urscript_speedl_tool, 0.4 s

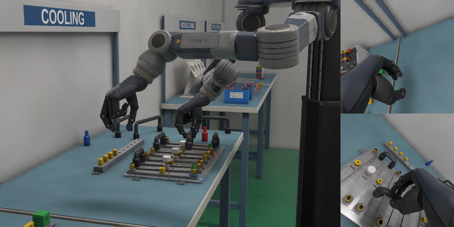R 63 329 1465, -1 100 0, -99 -1 13, 12, tips 15 33 125, 24 60 126, 6 61 125, -10 42 58, -21 41 53. L -130 243 1177, 0 100 0, 97 0 24, 26, tips 15 -26 124, 24 -67 126, 7 -68 126, -9 -40 65, -22 -38 59. Base. Camera 440, 0 18 98, 100 0 0

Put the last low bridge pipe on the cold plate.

speedl(in_tool([0.022, -0.052, 0.011, 0.01, 0.01, 0.12]), a=5) # right
rq_move(255) # right
set_thumb([0.000, 0.000, 0.000]) # right
set_index([0.000, 0.000, 0.000]) # right
set_middle([0.000, 0.000, 0.000]) # right
set_ring([0.000, 0.000, 0.000]) # right
set_little([0.000, 0.000, 0.000]) # right
speedl(in_tool([0.001, 0.000, 0.000, 0.00, 0.00, 0.00]), a=5) # left
rq_move(185) # left
set_thumb([0.000, 0.000, 0.000]) # left
set_index([0.000, 0.000, 0.000]) # left
set_middle([0.000, 0.000, 0.000]) # left
set_ring([0.000, 0.000, 0.000]) # left
set_little([0.000, 0.000, 0.000]) # left
set_base([0.000, 0.000, 0.000])
